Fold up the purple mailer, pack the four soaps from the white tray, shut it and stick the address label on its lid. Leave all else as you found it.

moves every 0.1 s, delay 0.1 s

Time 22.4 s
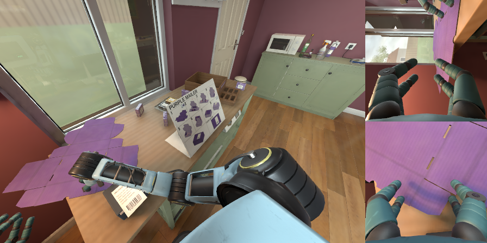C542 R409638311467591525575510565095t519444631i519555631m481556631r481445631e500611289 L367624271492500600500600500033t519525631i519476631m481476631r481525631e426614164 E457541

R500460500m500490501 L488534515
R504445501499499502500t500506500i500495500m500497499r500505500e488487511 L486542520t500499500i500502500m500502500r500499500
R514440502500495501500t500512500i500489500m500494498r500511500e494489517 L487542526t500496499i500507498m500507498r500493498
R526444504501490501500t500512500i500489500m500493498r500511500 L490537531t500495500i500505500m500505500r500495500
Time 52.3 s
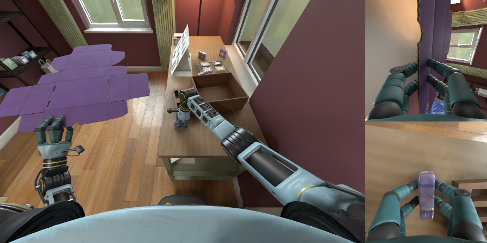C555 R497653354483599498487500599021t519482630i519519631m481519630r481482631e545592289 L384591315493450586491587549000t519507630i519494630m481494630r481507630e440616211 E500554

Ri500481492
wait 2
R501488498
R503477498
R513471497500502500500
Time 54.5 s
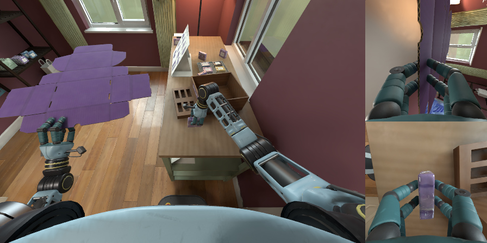C555 R519643351483598500498500600021t519482630i519519631m481519630r481482631e563600284 L387592315494450587491587549000t519507630i519494630m481494630r481507630e405595196 E500554

R573499488500510500500 L559516482501504500500
R573499488500510500500 L565519481501505500500
R572499489499510500500 L566520481501505500500
R572499489499510499500e541498479 L567521481501506500500
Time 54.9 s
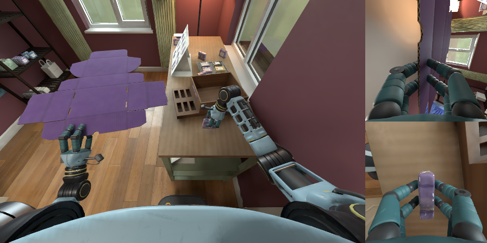C555 R541643347482598502509499600021t519482630i519519631m481519630r481482631e575604277 L404598310497450587493587549000t519507630i519494630m481494630r481507630e410595192 E500554

R572499489499510499500 L568520480501506501500
R572499489500510499500 L568520480501506501500e515502494
R572499489500509500500 L568520480501506501500e512503498
R572499489500509500500 L568521480501506500500e512505500
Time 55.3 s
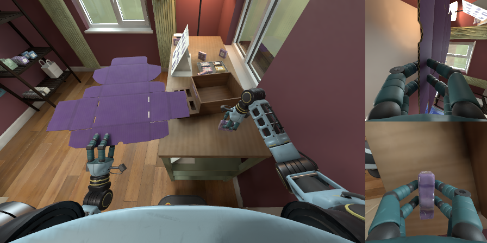C555 R565643344483598504520500598021t519482630i519519631m481519630r481482631e588603269 L426605304501450587495587550000t519507630i519494630m481494630r481507630e417596189 E500554

R568501489500509500500 L568521480501506500500e516508501
R560506491500509499500 L568522480501506500500e519510502
R546513493500507499500 L567521481501506501500
R528522495 L565520482501506501500
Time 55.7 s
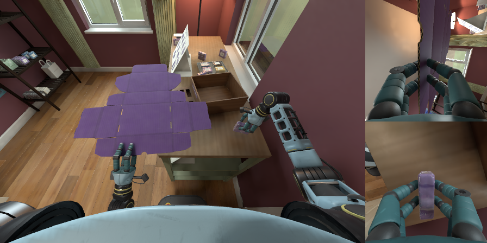C555 R586645341483598505530500596021t519482630i519519631m481519630r481482631e597601263 L448612297506450587498587550000t519507630i519494630m481494630r481507630e422598189 E500554

R514525497 L557518484501505501500
R504523498t500510497 L545514487501505500500
R500517499t500506498i500489496m500490496r500510496 L531509490
Rt500501500i500499500m500499500r500501500 L517505494
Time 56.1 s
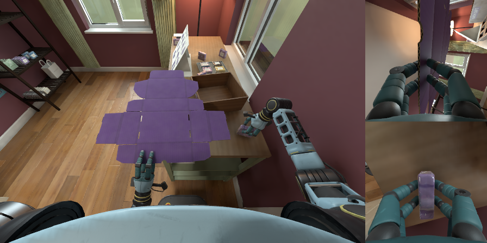C555 R591652341483598505532500595021t519482630i519519631m481519630r481482631e598601261 L465618292510450586500587550000t519507630i519494630m481494630r481507630e429602190 E500554

Rt500498500i500502500m500502500r500498500
Rt500496500i500504500m500504500r500496500
R499501499t500491500i500509500m500509500r500490500
Rt500487500i500513500m500514500r500487500
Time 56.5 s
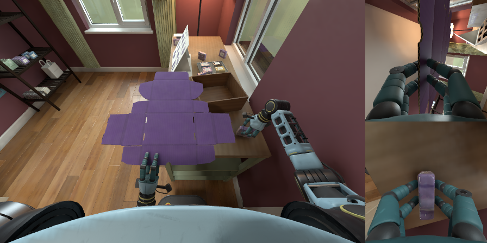C555 R591654341483598505532500595027t519479631i519522631m481522631r481479631e597601261 L469619292511450586501586550000t519507630i519494630m481494630r481507630e431602191 E500554

Rt500490500i500510500m500509500r500490500
Rt500495500
Ri500502500
hold
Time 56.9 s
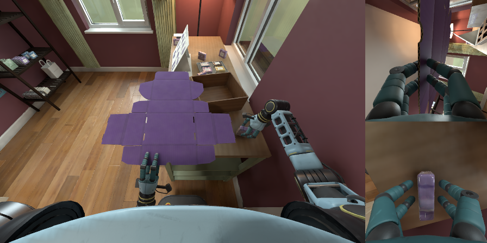C555 R591654341483598505532500595049t519468631i519532631m481532631r481468631e597602261 L469619292511450586501586550000t519507630i519494630m481494630r481507630e430602191 E500554

hold
hold
Lt500482491m500537467
hold
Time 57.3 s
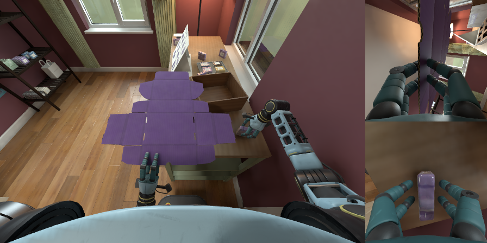C555 R591654341483598505532500595049t519468631i519533631m481532631r481468631e597602261 L469619292511450586500586550000t519507630i519494630m481494630r481507630e430602190 E500554

R498499499 L498500499
L497500499
hold
hold
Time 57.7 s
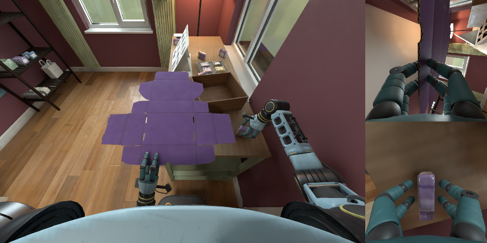C555 R591654341483598505532500595049t519468631i519533631m481532631r481468631e597602261 L468619292511450586500586550000t519507630i519494630m481494630r481507630e430602191 E500554

hold
hold
R499488499 L506509499499500500500
R499477499 L513520499498500500500
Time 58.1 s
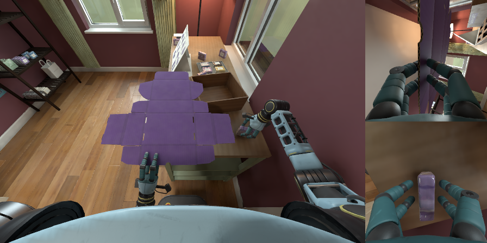C555 R591654341483598505532500595049t519468631i519533631m481532631r481468631e597602261 L468619292511450586500586550000t519507630i519494630m481494630r481507630e430602191 E500554

R499466499 L522534499497501500500
R498461499500499500500t500494500i500506500m500506500r500494500 L529544499496501500500
R493457497501496498500t500489500i500511500m500511500r500489500 L529551499495501500500
R487458495503493496500 L525554499494501500500
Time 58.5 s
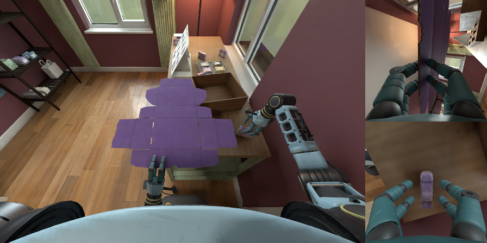C555 R591646341484598506532500595051t519467631i519533631m481533631r481467631e599600261 L474628292512453587500588548000t519507630i519494630m481494630r481507630e435606194 E500554

R479467492505488493500r500493500 L517552500494501500500
R472479490506484491500 L510549500494501500500
R467489488507481490500 L504546500494500500500
R465494488507480489500 L501545500493500500500
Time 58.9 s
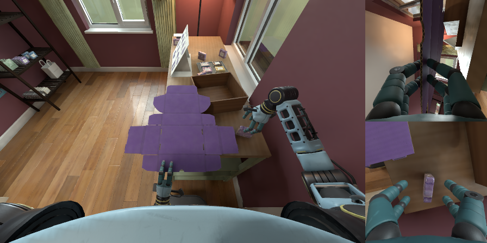C555 R584634339491599510518492598070t519457631i519543631m481543631r481457631e601599261 L481647292513459590501591541000t519507630i519494630m481495630r481507630e442612202 E500554

R465496488508479489500 L499544501493500500500i500537465m500536468r500470482
R465496488508479489500 L499542501493500500500
R466496488508479489500 L499538501493500500500
R466497488508479489500 L500533500493500500500t500481490i500536467m500535470
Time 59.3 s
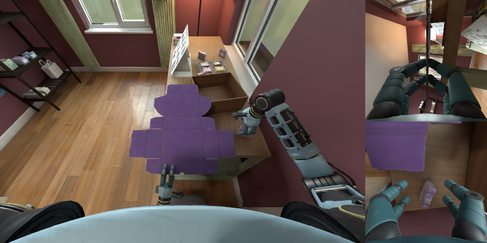C555 R574633335501598517494483598070t519457631i519543631m481543631r481457631e601600258 L481662292512466593500594535000t519508631i519495629m481496629r481508631e446616211 E500554

R466497488508479489500 L500528501493500500500
R466497488508479489500 L499523501494500500500
R465497488508479489500 L499515500t500480490r500468481
R464498488508480489500
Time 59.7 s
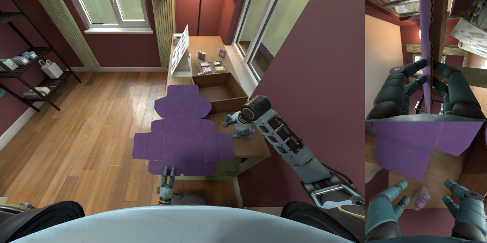C555 R564632332507596526471477593070t519457631i519543631m481543631r481457631e601600257 L482670293512472595500596529000t519508631i519496629m481496629r481508631e449618218 E500554

R463499488508480489500 Lt500479489i500534469m500534471r500468480
R462500489508479489500 L499501499499501500500
R461501489508479489500
R459502490508479489500
